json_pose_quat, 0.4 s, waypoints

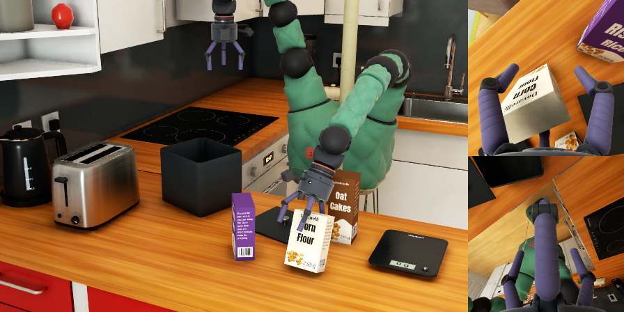R 400 -292 395, 0 0 -100, 0 -100 0, 102. L 848 139 99, 49 -20 -85, -19 -97 13, 95. Camera 2182 621 770, -85 -42 -32, -44 90 0
{"right": {"position": [0.400, -0.292, 0.395], "rotation": [0.001, -1.000, 0.000, 0.001], "gripper": 0.102}, "left": {"position": [0.848, 0.139, 0.099], "rotation": [0.086, 0.959, -0.075, 0.261], "gripper": 0.095}}

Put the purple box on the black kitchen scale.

{"right": {"rotation": [0.000, -1.000, 0.000, 0.000]}, "left": {"position": [0.874, 0.138, 0.099], "rotation": [0.087, 0.944, -0.078, 0.308], "gripper": 0.102}}
